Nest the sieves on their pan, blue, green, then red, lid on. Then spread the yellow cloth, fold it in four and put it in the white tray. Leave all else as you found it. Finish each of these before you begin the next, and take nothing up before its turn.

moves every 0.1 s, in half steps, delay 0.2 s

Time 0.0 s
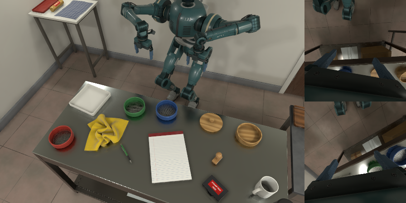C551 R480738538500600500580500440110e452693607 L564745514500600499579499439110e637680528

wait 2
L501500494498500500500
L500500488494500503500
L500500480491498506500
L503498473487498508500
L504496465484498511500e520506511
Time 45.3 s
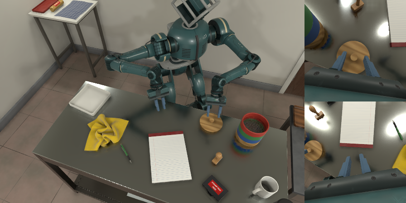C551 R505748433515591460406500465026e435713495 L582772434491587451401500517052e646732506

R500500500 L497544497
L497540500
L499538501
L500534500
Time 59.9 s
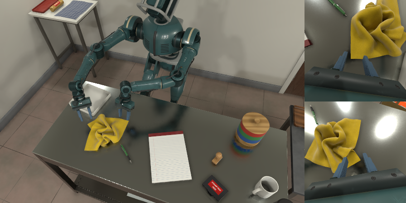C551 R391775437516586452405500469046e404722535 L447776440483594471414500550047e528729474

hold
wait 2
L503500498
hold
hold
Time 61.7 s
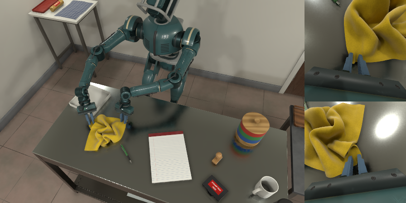C551 R395790439515586452405500470011e403729538 L443790441482594470414499551014e526736477

R497506500
L504516499
R497504500
L503514498
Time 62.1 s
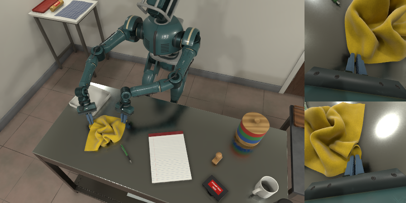C551 R395790439515586452405500469004e403729537 L443790441481593470414499551007e526736477

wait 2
R500468500 L503480498
R500432500500502500500 L503442498500498497500
R498402501497510500500 L503406493496496501500
R501394504497520500500e477432523 L503390488491494504500
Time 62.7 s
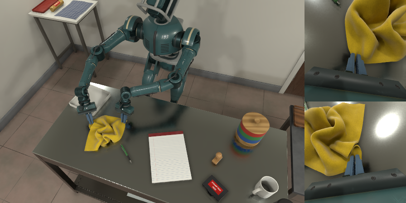C551 R395788439515587453405500469004e402728538 L444788440482594471414499551006e526735476

R500398507497530500500e480428524 L503394480487492507500
R500404507494534499500e484432526 L504402478485490506500
R500408507494536499500 L503404476483488507500
R501406504494536499500 L504402475483490510500
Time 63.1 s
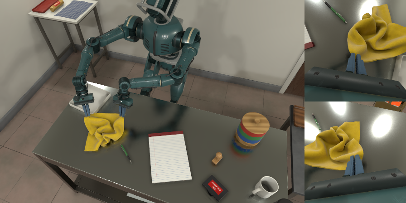C551 R394766440508586449401499483004e398714543 L444766438481591464412500547006e528725474

R502402503490536500500 L506398471483494510500
R506396501488534501500 L506394467481496508500
R508394497485530503500 L504392465480502510500
R512394489481524504500 L505394459478508511500
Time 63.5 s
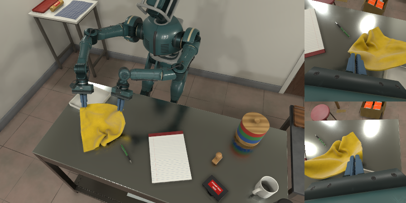C551 R395745441494582444401499510004e397700547 L446745433478585451409500541006e530715473

R515400477479520505500 L510400449478512511500
R520408466477518506500 L511410436478516511500
R527434449480516507500e547468466 L518436418481518511500
R531458434483516507500 L523460405485516510500
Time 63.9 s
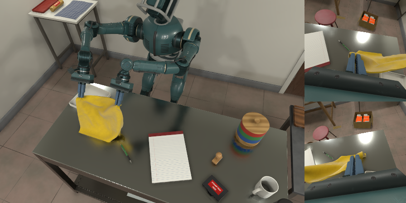C551 R397722439480574436404500529004e401690549 L447721424470574440411500545006e533705473

R531478434485514506500 L520480412489514508500
R526488447489510505500 L516490430490512507500
R512494472494506502500 L509496461
R506498491
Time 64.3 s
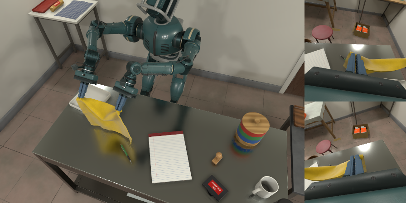C551 R404712426469564429408500540004e412686539 L452711405457564436417500555005e537704472

hold
hold
hold
hold
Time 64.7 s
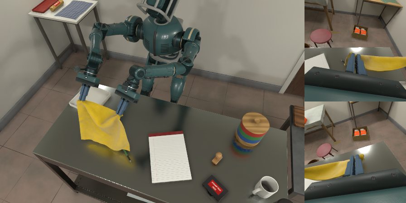C551 R405711423467562429410500543004e416686536 L453710400454562436418500558005e537705472

hold
hold
hold
hold
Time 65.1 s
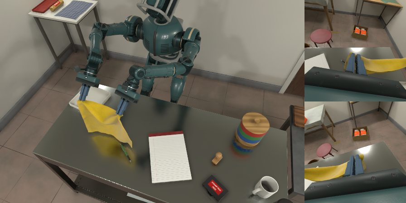C551 R405711423467562429410500543004e416686536 L453710400455562436418500558005e537705472

hold
hold
hold
hold
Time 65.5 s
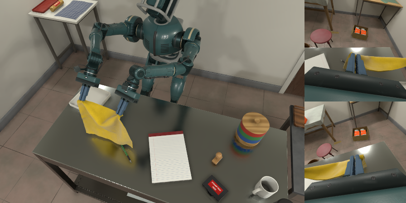C551 R406711423467562429410500543004e416686536 L453710400455562436418500558005e537705472

hold
hold
hold
hold
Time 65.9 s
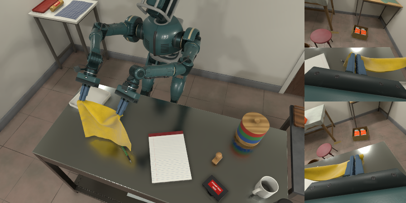C551 R405711423467562429410500543004e416686536 L453710400455562436418500558005e537705472

hold
hold
hold
hold
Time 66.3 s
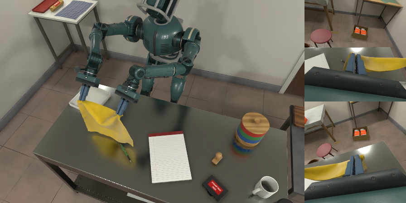C551 R405711423467562429410500543004e416686536 L453710400455562436418500558005e537705472

hold
hold
hold
hold
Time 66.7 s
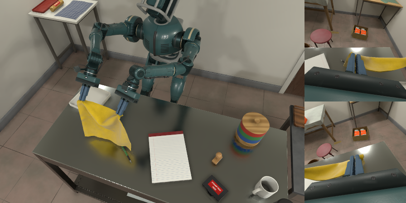C551 R405711423467562429410500543004e416686536 L453710400455562436418500558005e537705472

hold
hold
hold
hold
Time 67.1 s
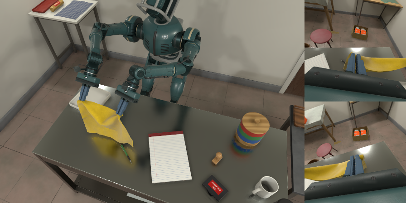C551 R405711423467562429410500543004e416686536 L453710400455562436418500558005e537705472

hold
hold
hold
hold
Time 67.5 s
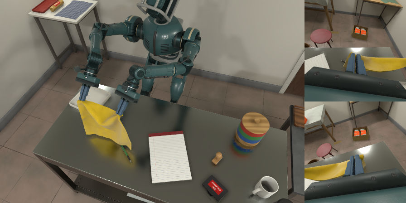C551 R405711423467562429410500543004e416686536 L453710400455562436418500558005e537705472

hold
hold
hold
hold
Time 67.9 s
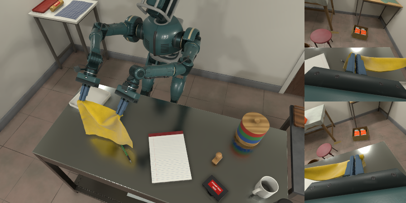C551 R405711423467562429410500543004e416686536 L453710400455562436418500558005e537705472

hold
hold
hold
hold
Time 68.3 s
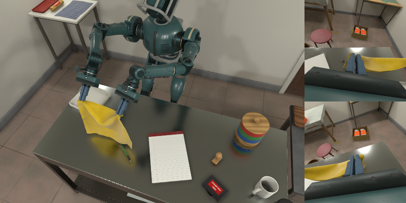C551 R405711423467562429410500543004e416686536 L453710400455562436418500558005e537705472

hold
hold
hold
hold
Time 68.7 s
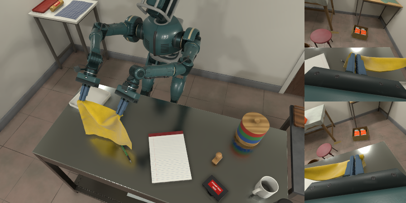C551 R405711423467562429410500543004e416686536 L453710400455562436418500558005e537705472

hold
hold
hold
hold
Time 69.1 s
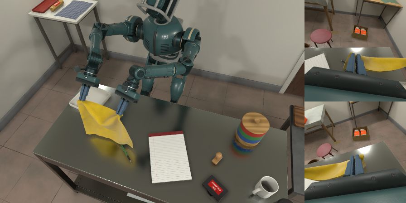C551 R405711423467562429410500543004e416686536 L453710400455562436418500558005e537705472

hold
hold
hold
hold
